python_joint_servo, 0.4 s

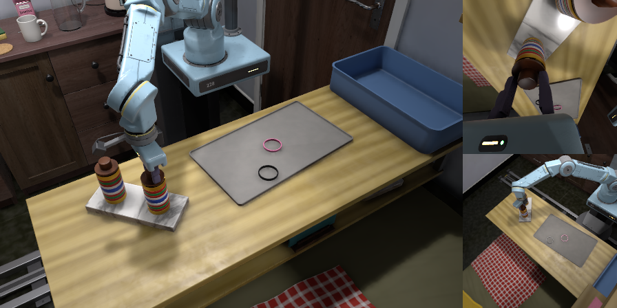R joints 46 59 17 53 -40 83 -147, 590 -427 146, 0 0 -100, -100 -3 0, 38. Torso joints 542. Base. Camera 1245 -585 775, -64 37 -68, 51 86 -2
arm.servo_j([0.798, 1.022, 0.302, 0.928, -0.690, 1.446, -2.559])
arm.gripper.move(0.038)
torso.move(0.542)
base.move(0.000, 0.000, 0.000)

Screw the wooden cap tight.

arm.servo_j([0.797, 1.039, 0.315, 0.897, -0.710, 1.468, -2.664])
arm.gripper.move(0.020)
